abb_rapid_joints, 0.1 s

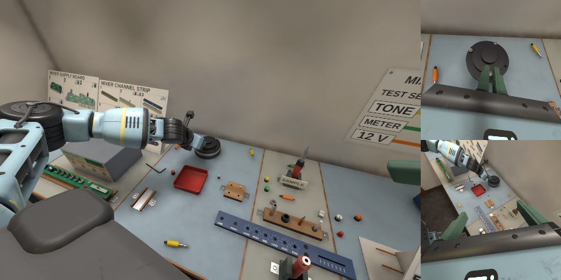R joints 108 37 -36 127 -86 88 11, 384 -77 446, 40 69 -61, 92 -29 27, 110. L joints 111 62 -109 102 44 -39 -120, 620 351 92, 72 -7 -70, -10 -100 -1, 9. Torso joints 450. Base. Head 30 38. Camera 162 43 538, 68 39 -62, 50 -87 0
T_ROB_R: MoveAbsJ [108.5,36.9,-35.6,127.0,-86.4,88.1,10.9], vmax, fine, tool0;
T_ROB_R: g_MoveTo 110.0;
T_ROB_L: MoveAbsJ [111.2,61.8,-108.9,101.9,44.4,-39.0,-119.8], vmax, fine, tool0;
T_ROB_L: g_MoveTo 8.5;
Set_torso [450.4];
Set_base [0.0,0.0,0.0];
Set_head [30.1,38.0];

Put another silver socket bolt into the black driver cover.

T_ROB_L: MoveAbsJ [110.6,62.8,-109.3,100.5,44.9,-36.8,-121.4], vmax, fine, tool0;
T_ROB_L: g_MoveTo 0.5;
Set_base [0.0,0.1,0.0];
Set_head [29.9,38.0];
